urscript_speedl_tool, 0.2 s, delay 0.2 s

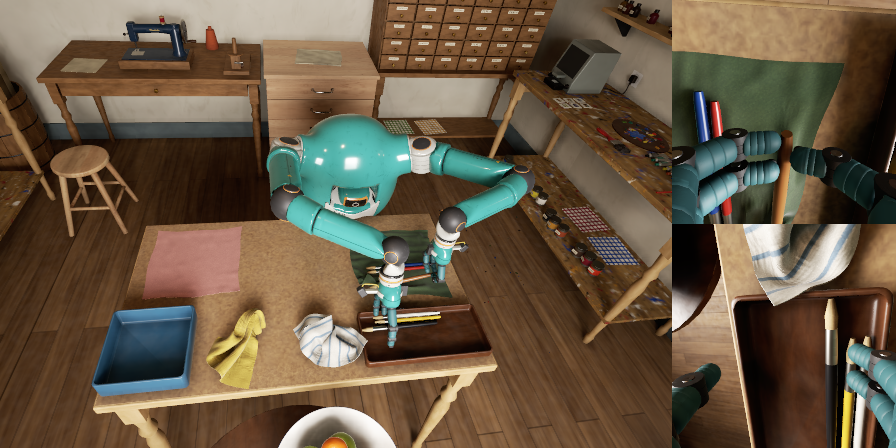R 196 914 577, 4 96 -27, -12 27 96, 101, tips 0 -59 145, 12 58 147, -12 58 146. L 365 945 784, -1 100 -1, 14 -1 -99, 6, tips 0 13 129, 12 -10 131, -12 -11 131. Base. Camera 1000, 5 69 72, 100 -7 0

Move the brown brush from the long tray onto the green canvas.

speedl(in_tool([0.000, 0.000, 0.000, 0.00, 0.00, 0.00]), a=5) # right
rq_move(52) # right
set_thumb([0.000, 0.000, 0.000]) # right
set_index([0.000, 0.000, 0.000]) # right
set_middle([0.000, 0.000, 0.000]) # right
speedl(in_tool([0.016, -0.106, 0.031, 0.00, 0.00, 0.00]), a=5) # left
rq_move(255) # left
set_thumb([0.000, 0.000, 0.000]) # left
set_index([0.000, 0.000, 0.000]) # left
set_middle([0.000, 0.000, 0.000]) # left
set_base([0.000, 0.000, 0.00])
